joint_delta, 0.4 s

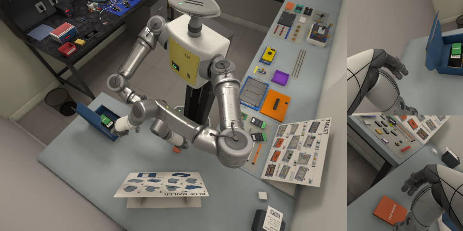R joints 68 9 -88 101 73 -46 -15, 367 235 59, -1 1 -100, -47 88 1, 66, tips 12 10 134, 26 91 135, 7 92 135, -11 43 71. L joints 88 65 -83 133 60 -57 64, 571 87 331, 0 0 -100, -82 57 0, 71, tips 12 -8 134, 26 -95 135, 7 -95 135, -11 -43 72. Torso joints 809. Base. Camera 635 484 1092, -33 -36 -87, -74 68 0

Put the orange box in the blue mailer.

R485496488487491509490499t500500500i500500500m500500500r500500500 L500500500500500500500501t500499500i500500500m500500500r500500500 B500500500
